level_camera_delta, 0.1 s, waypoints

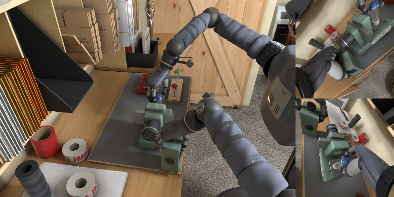R 18 602 805, 0 100 0, -78 0 -62, 28, tips 15 24 124, 24 66 126, 6 68 125, -10 40 66, -22 39 59. L 61 625 563, 0 100 0, 93 0 -37, 53, tips 15 -14 124, 20 -82 125, 4 -82 125, -13 -82 121, -28 -81 110. Base. Camera 751, -3 60 80, 100 4 0

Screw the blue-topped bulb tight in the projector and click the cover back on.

R500500500500500500485t501509498i499496499m500496499r500500500l500500500 L500499500500500500485t502445476i500533492m500519496r501507499l502502500 B500500500
